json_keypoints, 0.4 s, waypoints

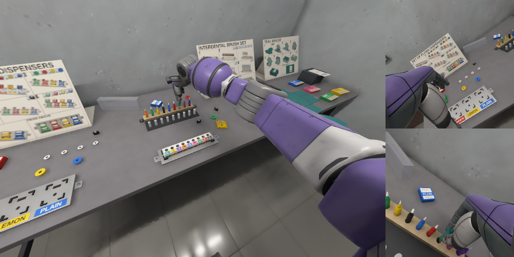R 751 -221 72, 0 1 -100, 100 0 0, 0, tips 14 35 124, 16 56 125, 7 44 69, -10 40 60. L 379 358 322, 0 0 -100, -100 0 0, 96, tips 15 12 123, 21 -106 124, 4 -106 125, -13 -107 122. Base. Head -25 45. Camera 185 -35 441, 64 -31 -70, -43 -90 0
{"right": {"points": [750.7, -222.0, 192.2, 740.8, -221.2, 72.1, 760.8, -221.2, 72.2], "thumb": [14.5, 35.2, 124.0], "index": [16.0, 56.3, 125.4], "middle": [6.5, 43.6, 69.2], "ring": [-9.9, 40.0, 60.2]}, "left": {"points": [379.2, 358.4, 442.4, 321.2, 358.4, 322.4, 437.2, 358.4, 322.4], "thumb": [15.1, 12.0, 123.1], "index": [21.1, -105.7, 124.2], "middle": [4.0, -106.2, 125.3], "ring": [-12.5, -106.9, 121.5]}, "base": [0.0, 0.0, 0.000], "head": [-0.445, 0.778]}

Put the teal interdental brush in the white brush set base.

{"right": {"points": [688.8, -184.9, 231.7, 679.4, -184.3, 111.7, 699.4, -184.3, 111.8], "thumb": [16.4, 50.3, 119.0], "index": [18.0, 42.3, 120.4], "middle": [6.6, 43.7, 64.4], "ring": [-10.0, 41.9, 56.3]}, "left": {"points": [379.1, 358.5, 442.4, 321.1, 358.4, 322.4, 437.1, 358.4, 322.4]}, "base": [0.0, -0.2, 0.000], "head": [-0.443, 0.777]}
